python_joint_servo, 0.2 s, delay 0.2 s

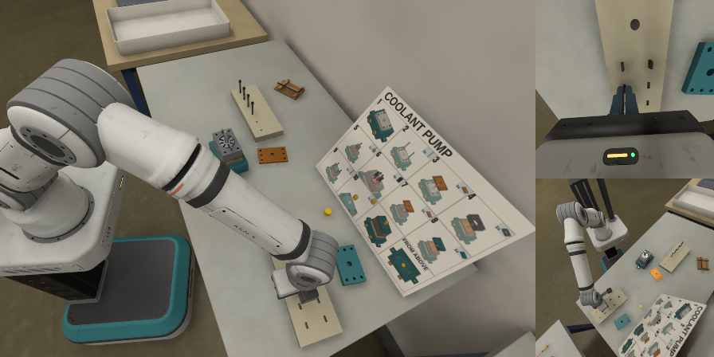R joints 21 44 85 0 51 55, 636 -223 35, 1 0 -100, 97 23 1, 3. Torso joints 485. Base. Camera 526 -362 693, 9 56 -83, 100 -8 5
arm.servo_j([0.371, 0.760, 1.482, 0.006, 0.893, 0.967])
arm.gripper.move(0.003)
torso.move(0.485)
base.move(0.000, 0.000, 0.000)

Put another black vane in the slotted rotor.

arm.servo_j([0.360, 0.694, 1.491, 0.005, 0.948, 1.002])
arm.gripper.move(0.000)
